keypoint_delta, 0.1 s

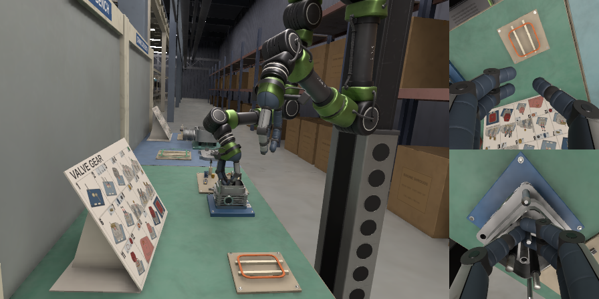R 32 332 1053, 0 100 0, -84 0 54, 0, tips 0 -6 145, 12 4 146, -12 4 146. L 104 118 670, 0 100 0, -39 0 -92, 20, tips 0 19 145, 12 -18 146, -12 -18 147. Base. Camera 437, 1 19 98, 100 -6 0

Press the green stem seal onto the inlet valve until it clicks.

R500498500503499498496499502t500502499i500500500m500500500 L500500500502500504498500496t500500500i500500500m500500500 B500500500
